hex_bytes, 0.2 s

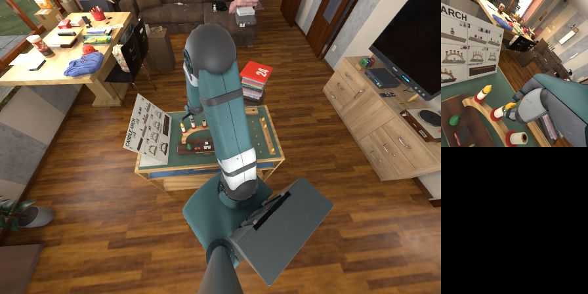R -166 667 566, 0 100 0, -44 0 90, 4, tips 16 33 125, 16 60 126, 6 45 70. Base. Camera 1709, 0 87 50, 100 0 0

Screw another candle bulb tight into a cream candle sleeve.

800800800800800800E9C7F376C81A7EF88C820800800800800800800
